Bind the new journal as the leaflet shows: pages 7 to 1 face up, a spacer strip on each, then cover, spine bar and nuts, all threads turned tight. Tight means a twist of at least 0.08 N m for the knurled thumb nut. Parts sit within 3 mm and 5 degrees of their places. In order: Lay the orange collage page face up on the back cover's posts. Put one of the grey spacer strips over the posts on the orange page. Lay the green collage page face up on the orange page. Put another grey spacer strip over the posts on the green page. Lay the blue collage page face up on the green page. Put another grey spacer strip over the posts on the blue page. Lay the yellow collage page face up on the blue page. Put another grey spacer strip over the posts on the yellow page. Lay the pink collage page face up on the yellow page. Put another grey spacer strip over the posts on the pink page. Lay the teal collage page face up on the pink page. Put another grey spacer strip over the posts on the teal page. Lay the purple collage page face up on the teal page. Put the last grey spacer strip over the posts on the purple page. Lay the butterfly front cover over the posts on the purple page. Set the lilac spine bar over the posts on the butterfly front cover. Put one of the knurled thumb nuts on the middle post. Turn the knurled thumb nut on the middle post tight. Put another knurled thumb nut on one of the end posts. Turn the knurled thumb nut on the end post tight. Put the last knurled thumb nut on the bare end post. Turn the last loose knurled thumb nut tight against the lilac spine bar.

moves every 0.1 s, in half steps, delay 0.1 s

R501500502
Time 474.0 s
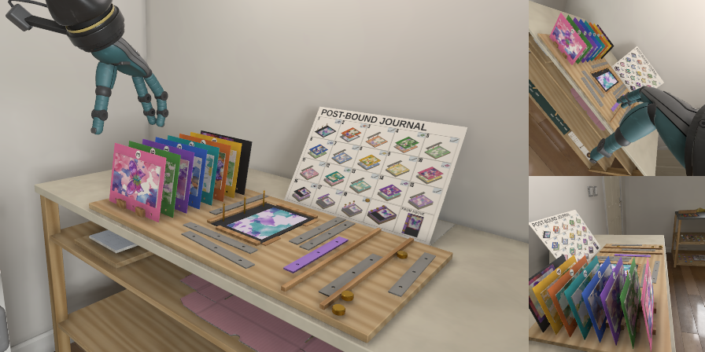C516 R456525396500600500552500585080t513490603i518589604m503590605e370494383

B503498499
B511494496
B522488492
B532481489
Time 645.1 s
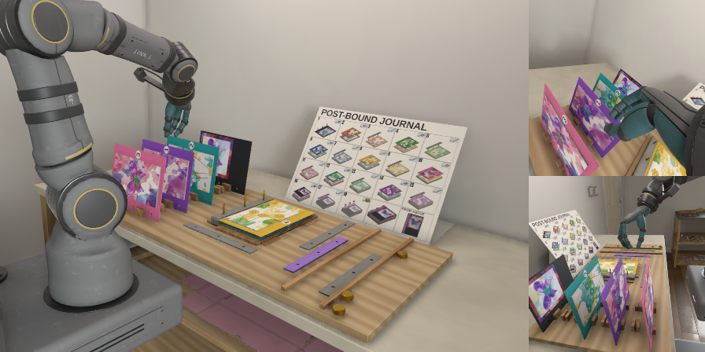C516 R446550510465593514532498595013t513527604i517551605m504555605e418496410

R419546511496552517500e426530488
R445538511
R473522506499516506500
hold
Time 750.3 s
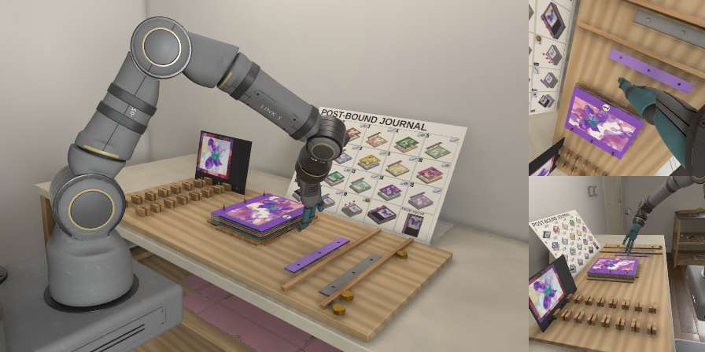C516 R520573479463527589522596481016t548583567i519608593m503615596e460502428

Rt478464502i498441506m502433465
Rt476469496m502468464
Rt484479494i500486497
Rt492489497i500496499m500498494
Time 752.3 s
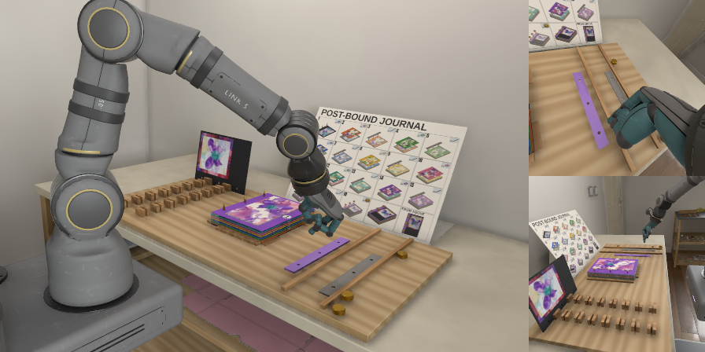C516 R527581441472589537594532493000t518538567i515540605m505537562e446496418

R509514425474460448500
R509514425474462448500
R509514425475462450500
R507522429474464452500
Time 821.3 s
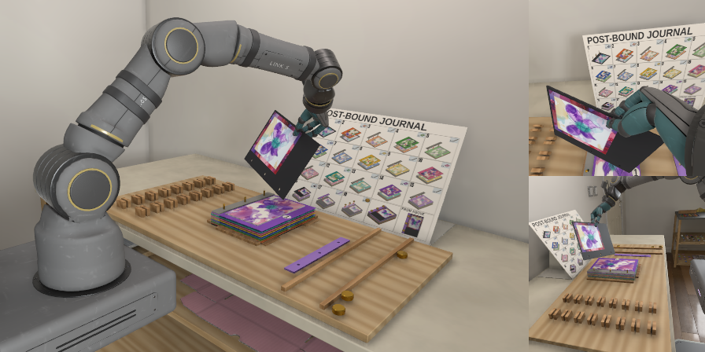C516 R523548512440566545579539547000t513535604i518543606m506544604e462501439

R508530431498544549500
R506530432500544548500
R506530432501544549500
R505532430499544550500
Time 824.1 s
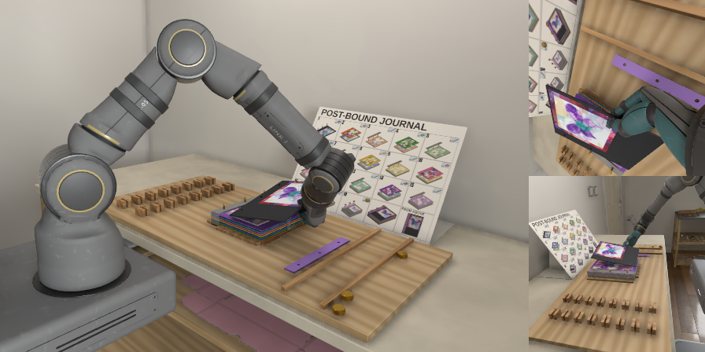C516 R524581479463515592526596495000t513535604i518543606m506544605e469502431

R452510540482506524500
R461508535487504518500
R471506526492502510500
R482506516
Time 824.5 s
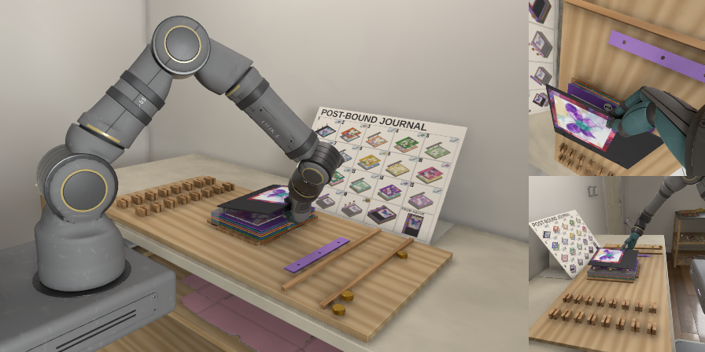C516 R516583485464519591514598485000t513535604i518543606m506544605e466501434

hold
R497508502
R500512500
R498514501
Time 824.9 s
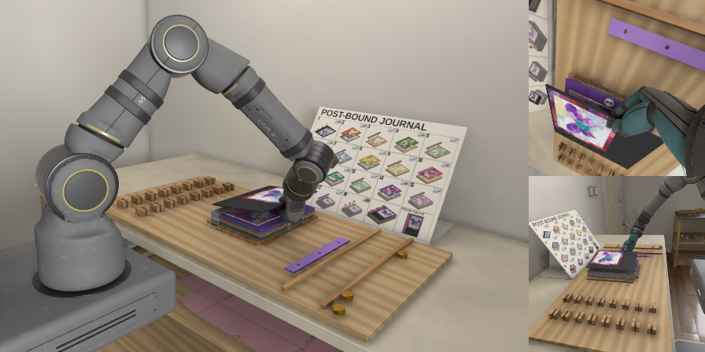C516 R514584487463519591512598484000t513535604i518543606m506544605e465501435

R498510501
R498508501
R500506500e501504509
hold
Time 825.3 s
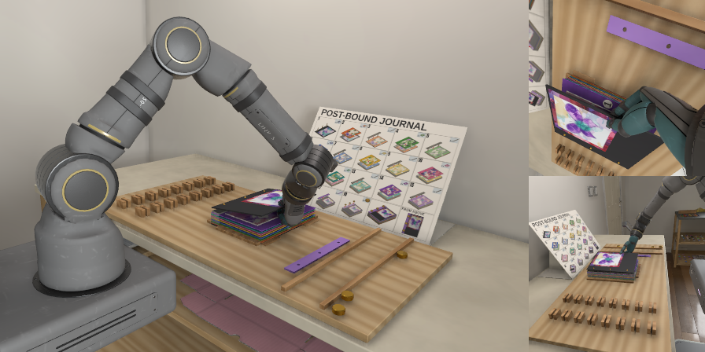C516 R514586487463519591512598484000t513535604i518543606m506544605e466501435

hold
hold
hold
R500490500494500494500
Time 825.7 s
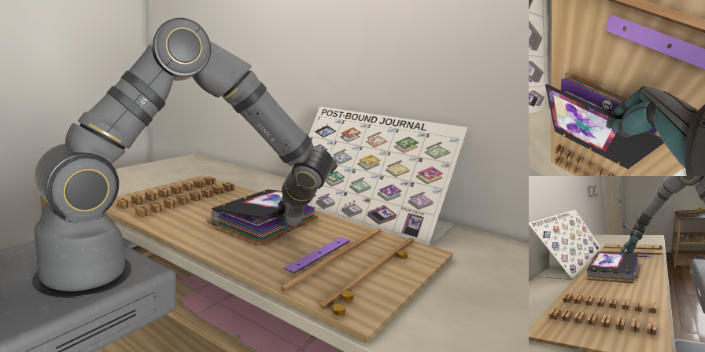C516 R514586487463519591512598484000t513535604i518543606m506544605e466502436

R499482503490502488500
R498480504
hold
R500494500498500497500
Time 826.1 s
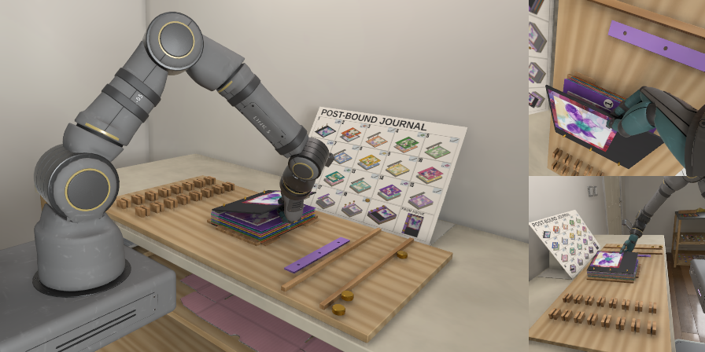C516 R514584487465525590517597480000t513535604i518543606m506544605e463500436

hold
hold
hold
hold
hold
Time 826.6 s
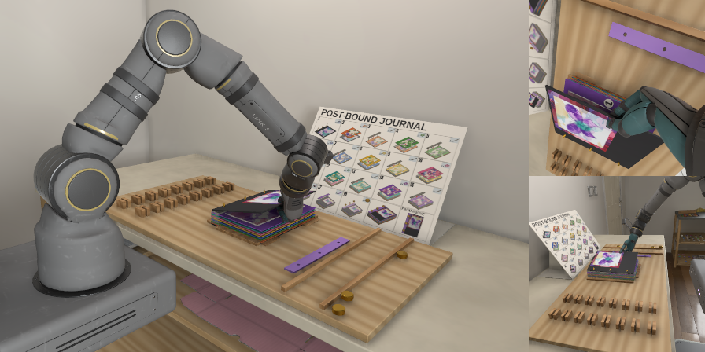C516 R514584487465526590518596479000t513535604i518543606m506544605e462499435

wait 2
Rt502517492i499489495m499495497
Rt500501500i500499500m500499500
Rt500499500i500501500m500501500
Rt500499500i499501500m500502500
Rt500499499i500504500
Rt500499499i500504500m501503500
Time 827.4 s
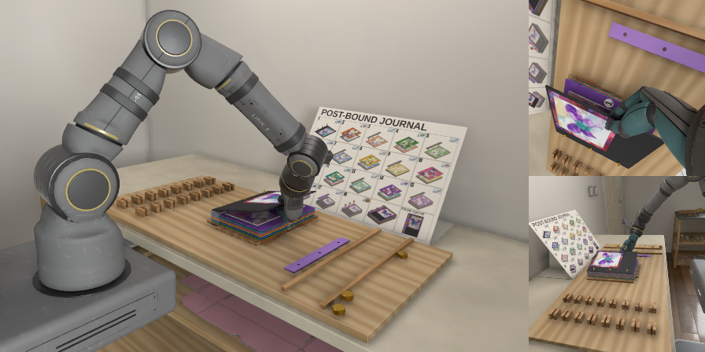C516 R514584487465526590518596479001t513531604i518544606m506546605e462499435

Rt500496500i500512500m500505500
Rt500495500i500513499m499504500
Rt500497501i500513498
Ri500502498m498501500
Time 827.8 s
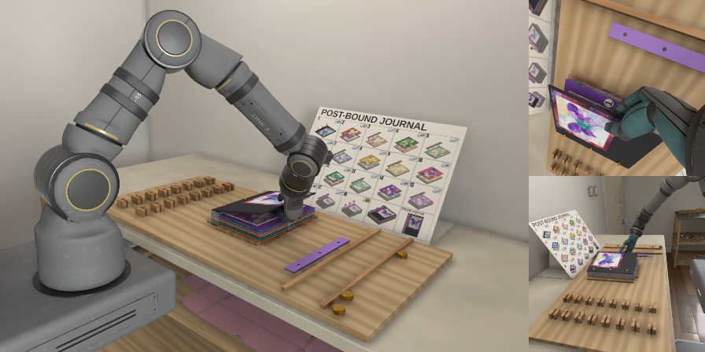C516 R514584487465526590518596479011t513528604i518552606m506551605e462499435

R503500498i500496500
R511500491
R518500484498500501500m498500501
R525500479m498500500
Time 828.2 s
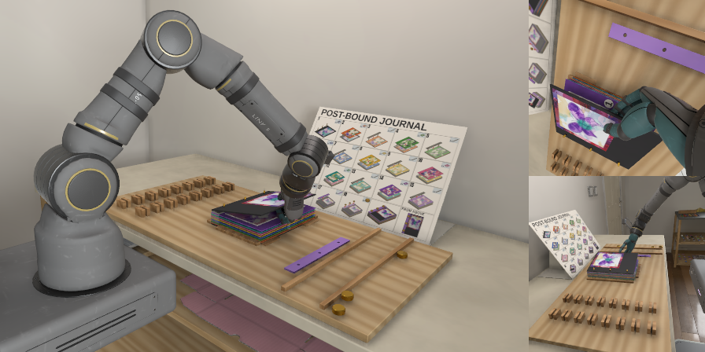C516 R514584487465526590518596479013t513527605i518553605m504552605e462499435

R525490477m499499500
R524474475m501499500
R519452474m501499500
R516430473
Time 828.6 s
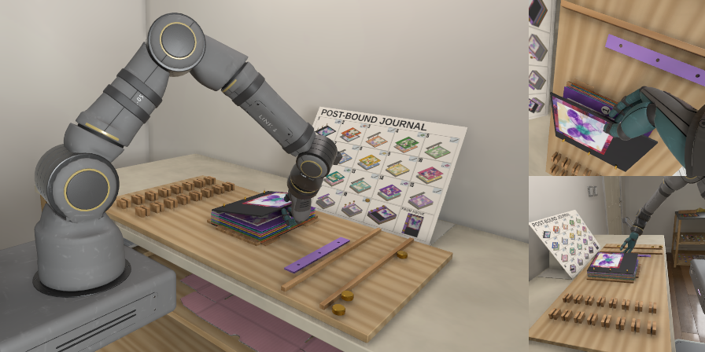C516 R518583483465526590517596478013t513527605i518552605m503552606e464500435

R511432476
R506452484
hold
hold
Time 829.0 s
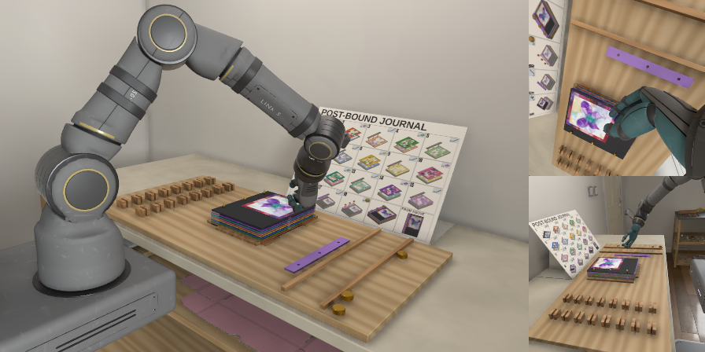C516 R520573480465527590517596478012t513527605i518552605m503552606e461497432

hold
hold
R505502497496484486500t500498500i500502500m500503500
R508502495491468470500t500492500i500508500m500508500
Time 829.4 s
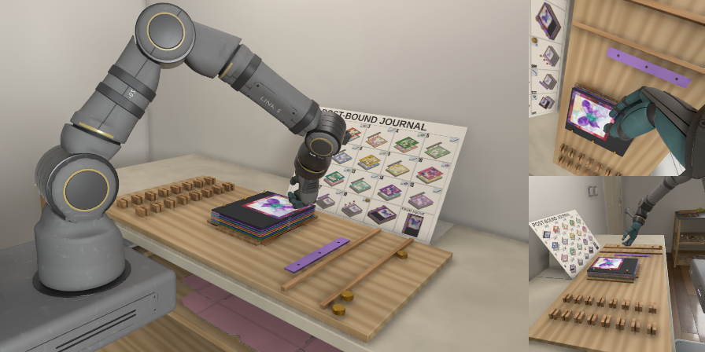C516 R520572479465526590517596478012t513527605i518552605m503552606e461497432

R510504494487456458500m500508500
R511504495484450453500
R511504495483450451500
R510504494483450451500
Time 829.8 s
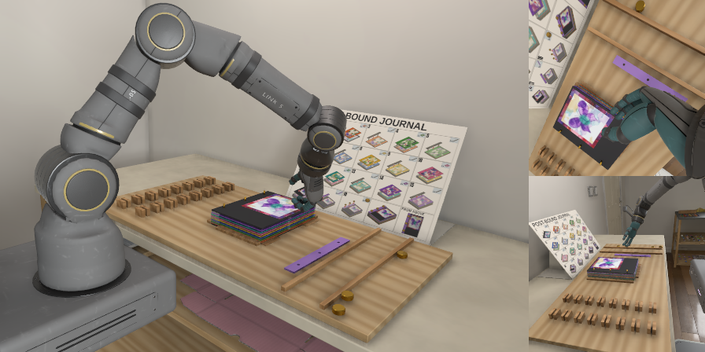C516 R521573478454539580539590479027t513520605i518559605m503559606e461497432

R510502494484450453500
R510504494484450453500
R510504494484448453500
R509504492486448452500
